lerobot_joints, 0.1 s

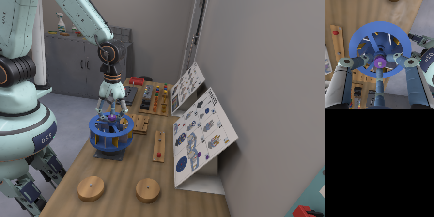R joints 2 8 120 0 44 -169, 386 -14 175, 1 0 -100, -97 22 -1, 37, tips 0 -27 146, 22 14 146, -23 13 146. Torso joints 295. Base. Camera 607 -606 569, -4 88 -47, 98 12 14
{"j1.pos": 1.9, "j2.pos": 8.2, "j3.pos": 120.5, "j4.pos": 0.0, "j5.pos": 44.2, "j6.pos": -168.9, "grip.pos": 26, "thumb_x.pos": 0.0, "thumb_y.pos": -26.7, "thumb_z.pos": 146.2, "index_x.pos": 22.3, "index_y.pos": 13.5, "index_z.pos": 146.2, "middle_x.pos": -22.7, "middle_y.pos": 13.1, "middle_z.pos": 146.4, "t1.pos": 295.1, "forward.pos": 0.0, "left.pos": 0.0, "turn_left.pos": 0.0}

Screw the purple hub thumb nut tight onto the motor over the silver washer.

{"j1.pos": 1.9, "j2.pos": 8.2, "j3.pos": 120.5, "j4.pos": -0.1, "j5.pos": 44.2, "j6.pos": -167.3, "grip.pos": 20, "thumb_x.pos": 0.0, "thumb_y.pos": -22.8, "thumb_z.pos": 146.2, "index_x.pos": 19.3, "index_y.pos": 11.6, "index_z.pos": 146.2, "middle_x.pos": -18.8, "middle_y.pos": 11.1, "middle_z.pos": 146.4, "t1.pos": 295.1, "forward.pos": 0.0, "left.pos": 0.0, "turn_left.pos": 0.0}
